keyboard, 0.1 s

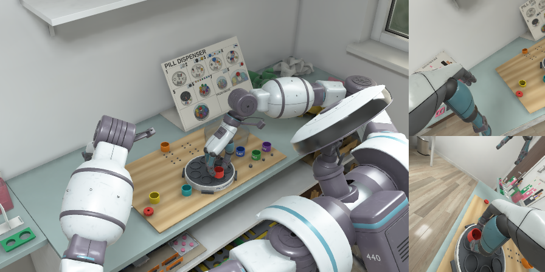R 48 1061 1244, 0 100 0, -80 0 -60, 17, tips 21 32 153, 23 82 154, 8 56 79. L -268 859 968, 0 100 0, 65 0 -76, 119, tips 22 14 152, 30 -130 154, 6 -130 154. Base. Camera 1147, 0 59 80, 100 0 0

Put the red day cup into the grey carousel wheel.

R> d2 f3 w1 x16
